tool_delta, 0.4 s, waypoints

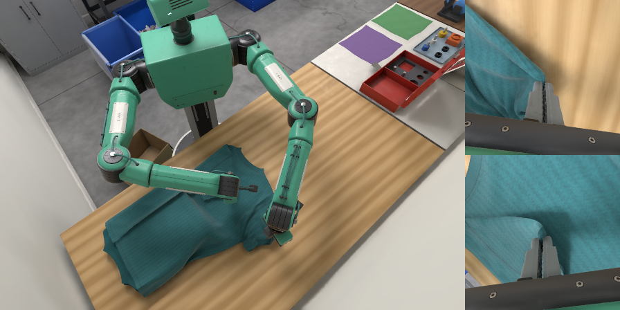R -82 1035 456, -5 93 37, 12 37 -92, 4. L 88 1019 264, 0 100 0, 48 0 -88, 2. Base. Camera 1900, -6 86 51, 100 7 0

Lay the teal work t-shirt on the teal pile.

R501505504501500501499 L500500500500500500498 B500500500
